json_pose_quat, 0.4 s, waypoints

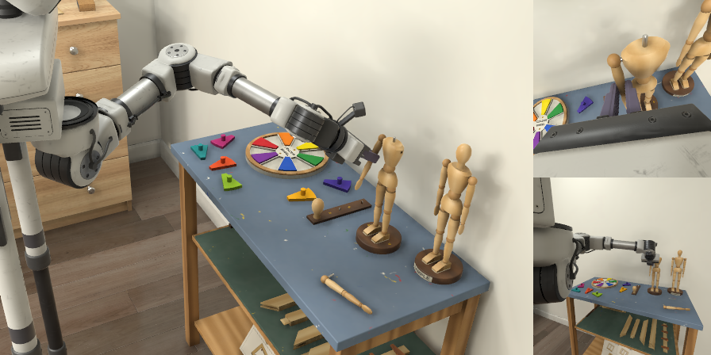R 900 26 227, 80 24 -55, 28 -96 -1, 12. Base. Camera 360 -1217 993, 20 82 -53, 98 -21 4
{"arm": {"position": [0.900, 0.026, 0.227], "rotation": [0.072, -0.872, -0.120, -0.468], "gripper": 0.012}, "base": [0.000, 0.000, 0.000]}

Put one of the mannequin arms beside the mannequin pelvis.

{"arm": {"rotation": [0.073, -0.872, -0.123, -0.468], "gripper": 0.027}}
